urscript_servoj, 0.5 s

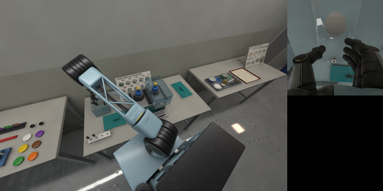R joints -21 60 -14 87 22 36 102, 794 148 77, 1 1 -100, -28 -96 -1, 56, tips 0 -42 177, 30 36 178, 0 37 178, -30 39 179. Torso joints 587. Base. Camera 0 157 992, 49 -39 -78, -62 -79 0
servoj([-0.3612, 1.0428, -0.2469, 1.5126, 0.3825, 0.6247, 1.7738])
rq_move(162)
set_thumb([0.000, -0.042, 0.177])
set_index([0.030, 0.036, 0.178])
set_middle([0.000, 0.037, 0.178])
set_ring([-0.030, 0.039, 0.179])
set_torso([0.587])
set_base([0.000, 0.000, 0.0000])

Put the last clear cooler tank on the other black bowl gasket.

servoj([-0.3774, 0.9983, -0.2675, 1.5253, 0.3713, 0.6623, 1.7857])
rq_move(112)
set_thumb([0.000, -0.061, 0.174])
set_index([0.030, 0.046, 0.178])
set_middle([0.000, 0.048, 0.177])
set_ring([-0.030, 0.050, 0.178])
